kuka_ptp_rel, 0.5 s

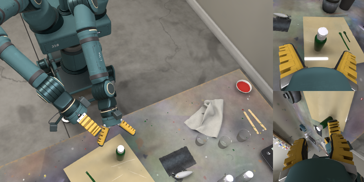R joints 26 49 43 78 -40 23 -88, 768 -142 173, 65 44 -62, -66 -7 -75, 55. L joints -42 75 -44 66 -17 1 46, 807 -65 73, 84 -7 -54, -8 -100 0, 87. Torso joints 94. Camera 1162 -246 1061, -45 29 -84, 45 89 8

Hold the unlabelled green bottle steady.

R: PTP_REL {A1 8.57, A2 7.65, A3 16.28, A4 -1.15, A5 -4.19, A6 9.50, A7 -35.73}
R: GRIP(54.0)
L: PTP_REL {A1 -0.02, A2 -0.02, A3 -0.02, A4 0.05, A5 0.03, A6 -0.03, A7 -0.02}
